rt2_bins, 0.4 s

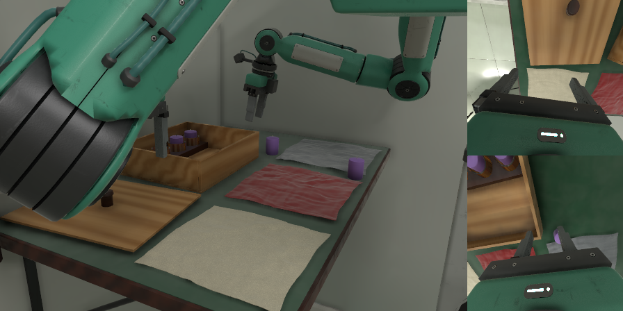R 502 -325 120, 18 2 -98, 8 -100 -1, 52. L 406 216 151, 0 0 -100, 0 -100 0, 110. Base. Camera -95 666 371, 53 -79 -31, -83 -56 1

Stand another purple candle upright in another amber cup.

0 98 99 111 128 129 132 134 128 128 128 128 128 128 0 128 128 128
